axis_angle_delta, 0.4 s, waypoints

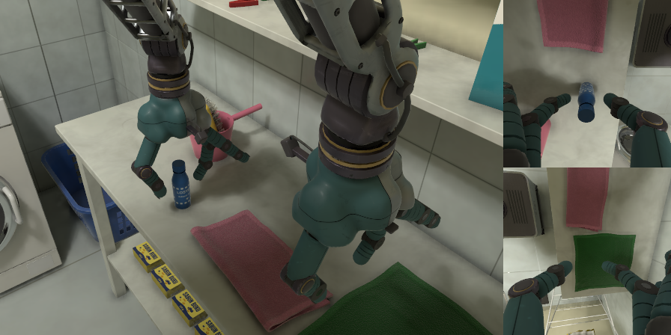R 714 -252 219, 13 5 -99, 99 0 13, 68, tips 0 -49 231, 37 164 207, 0 47 234, -37 164 206. L 718 239 83, 0 0 -100, -100 1 0, 75, tips 0 53 232, 37 -161 210, 0 -50 234, -37 -161 210. Camera 321 -528 753, 50 63 -60, 79 -62 1

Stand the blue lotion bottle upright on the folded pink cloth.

right position: 0.0 -0.1 0.0; rotation: -0.96 -0.27 0.07 0.1; gripper: 6.8; thumb: 0.0 0.0 0.0; index: 0.0 0.0 0.0; middle: 0.0 0.0 0.0; ring: 0.0 0.0 0.1
left position: -0.1 0.1 0.1; gripper: 7.2; thumb: 0.0 -0.3 0.0; index: 0.0 -0.3 -0.3; middle: 0.0 0.3 0.0; ring: 0.0 -0.3 -0.3
